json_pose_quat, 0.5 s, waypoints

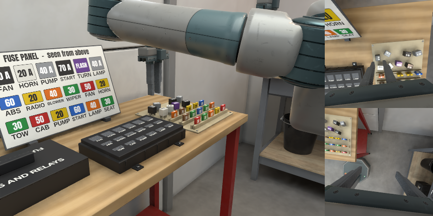R 412 -440 1155, 0 0 -100, 0 -100 0, 128. L 626 47 966, -1 0 -100, 9 -100 0, 30. Base. Camera -34 766 1212, 62 -72 -31, -76 -65 1
{"right": {"position": [0.412, -0.440, 1.155], "rotation": [0.001, -1.000, 0.000, 0.001], "gripper": 0.128}, "left": {"position": [0.626, 0.047, 0.966], "rotation": [0.000, 0.999, 0.043, -0.003], "gripper": 0.030}, "base": [0.000, 0.000, 0.000]}

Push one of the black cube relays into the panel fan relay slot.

{"left": {"position": [0.633, 0.053, 0.898], "rotation": [-0.001, 0.999, 0.047, -0.001]}}
